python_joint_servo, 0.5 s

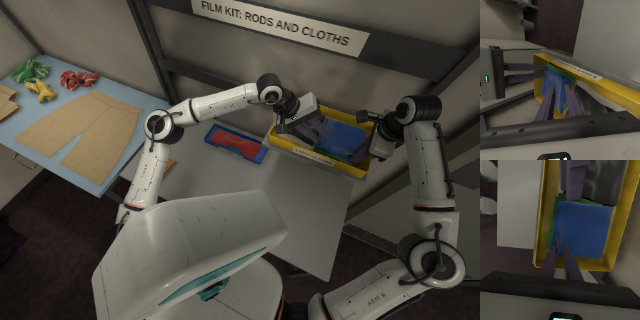R joints 125 32 -102 59 112 -102 -62, 566 -257 366, 14 7 -99, 99 0 14, 20. L joints 119 10 -91 64 -57 61 -102, 560 -126 401, 26 -66 -71, -26 66 -70, 25. Torso joints 327. Base. Camera 79 -79 973, 44 22 -87, 44 -90 -1
right.servo_j([2.185, 0.558, -1.779, 1.026, 1.953, -1.782, -1.087])
right.gripper.move(0.020)
left.servo_j([2.068, 0.172, -1.593, 1.119, -0.992, 1.068, -1.783])
left.gripper.move(0.025)
torso.move(0.327)
base.move(0.000, 0.000, 0.000)

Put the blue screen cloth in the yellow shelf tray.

right.servo_j([2.207, 0.514, -1.759, 0.939, 1.949, -1.839, -1.120])
left.servo_j([2.100, 0.186, -1.565, 1.091, -0.973, 1.128, -1.796])
